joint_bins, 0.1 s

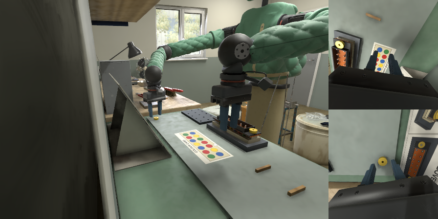R joints 78 24 -95 78 -99 78 -37, 886 -49 903, 0 0 -100, 100 5 0, 44. L joints 83 51 -93 83 -94 81 117, 888 409 992, 0 0 -100, 100 -10 0, 31. Torso joints 785. Base. Camera 1299 706 1193, -50 -81 -30, -84 54 -3

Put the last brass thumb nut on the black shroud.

127 128 128 127 127 127 128 102 128 128 128 128 128 128 128 71 128 128 128 128
